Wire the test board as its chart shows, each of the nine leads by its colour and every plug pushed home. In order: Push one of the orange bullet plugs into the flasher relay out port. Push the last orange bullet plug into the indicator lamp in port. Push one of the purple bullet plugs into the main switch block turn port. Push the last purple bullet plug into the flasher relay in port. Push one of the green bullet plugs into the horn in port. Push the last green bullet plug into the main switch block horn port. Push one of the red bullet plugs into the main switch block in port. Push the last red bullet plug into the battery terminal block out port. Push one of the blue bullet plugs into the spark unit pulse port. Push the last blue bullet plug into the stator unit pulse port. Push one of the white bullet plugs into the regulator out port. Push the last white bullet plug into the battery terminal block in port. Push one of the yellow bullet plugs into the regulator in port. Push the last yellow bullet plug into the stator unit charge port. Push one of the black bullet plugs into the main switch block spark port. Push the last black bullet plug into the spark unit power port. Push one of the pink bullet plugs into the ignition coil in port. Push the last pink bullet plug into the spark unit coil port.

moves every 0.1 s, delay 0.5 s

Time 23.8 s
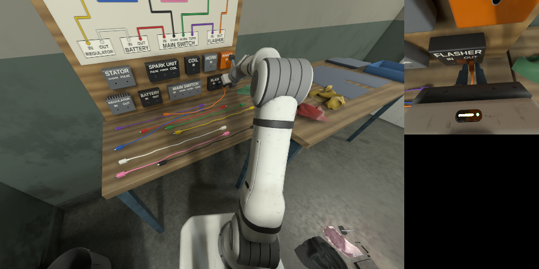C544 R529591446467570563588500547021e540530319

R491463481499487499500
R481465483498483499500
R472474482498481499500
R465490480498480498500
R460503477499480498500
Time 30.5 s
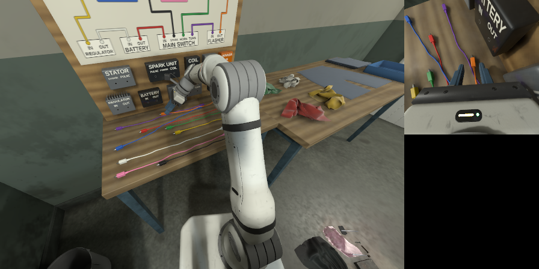C544 R452603397434575489483500599036e518532319

R498504499500500500464
hold
hold
R498504501
hold
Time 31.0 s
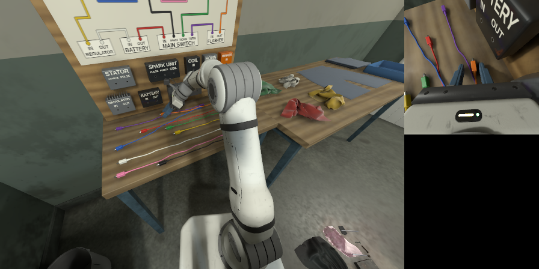C544 R448606396431572488483500599036e517533320

hold
hold
hold
hold
hold
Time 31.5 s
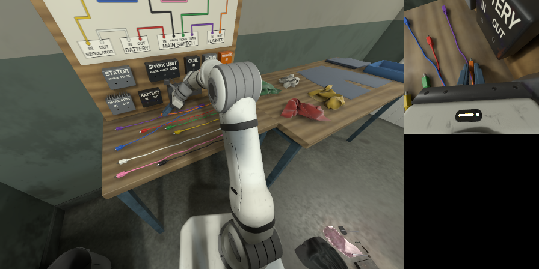C544 R448606396431571488483500599012e517533320

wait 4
R503494501
R510484502500500499500
R525474503500505500500
R539470503500510500500
R549473501501514500500
R552479500500516500500
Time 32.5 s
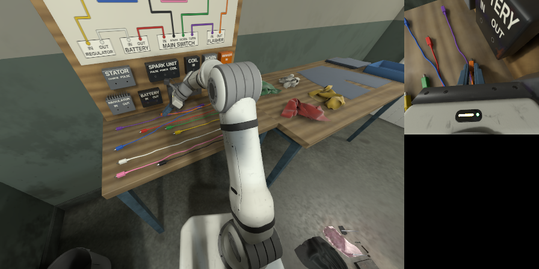C544 R448606396431571489484500599011e517533320

R554481500500518500500
R554481501500518500500
R554480502500518500500
R554480504500518500500
R553480509500519500500
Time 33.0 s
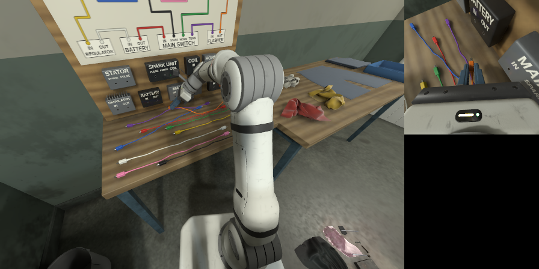C544 R463595397430572497496500600011e524527312

R552480513500519500500
R550479520500520500500
R548479524500520499500
R546479529500520499500
R544479533501519500500
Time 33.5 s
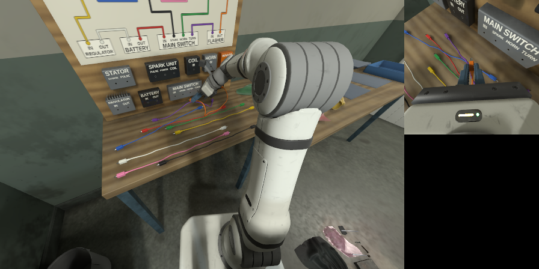C544 R491585398432571520529500596011e534520296

R542479537501519500500
R540479539501519500500
R538479541501519500500
R536480541501518500500
R525485539501515500500
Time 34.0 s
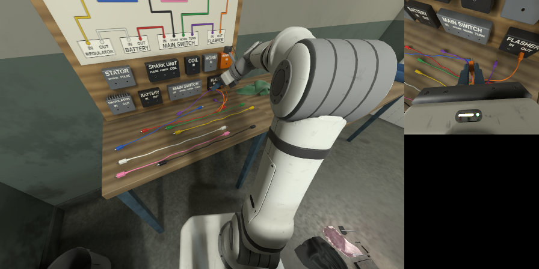C544 R516574409444571542560500580011e539518293

R513491537501511500500
R501496531
R495499523500502500500
R494500512
hold
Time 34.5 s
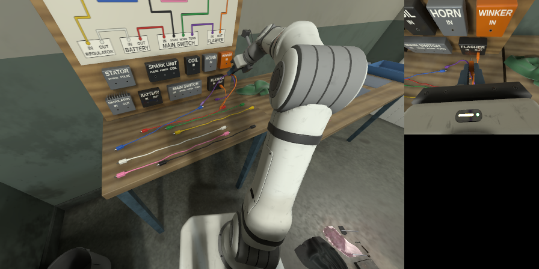C544 R537563429461571559583500556011e543522303

hold
hold
R500500500
hold
hold
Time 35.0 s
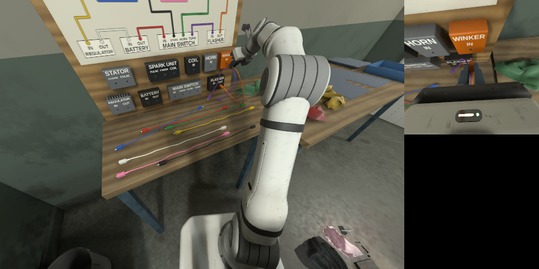C544 R538561443467571563589500546011e543528314

hold
hold
R498498504
R496497508
R495498510
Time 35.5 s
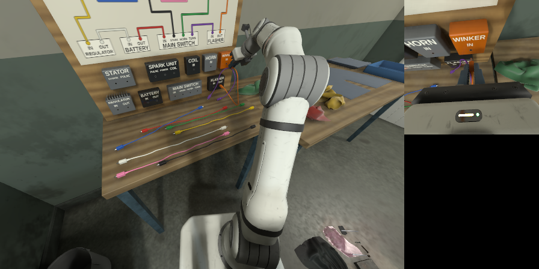C544 R538561443467570563589500546011e543528314

R495498509501499500500
R496498508
R496499509501500500500
R496499508501500501500
R496499509
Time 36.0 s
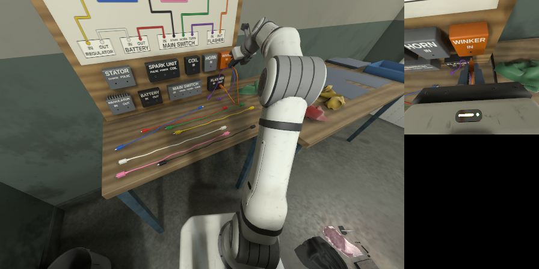C544 R538561444467571563589500546011e543529316

R495499510
R495499510
R498499504
R501499498501500500500
R502499497
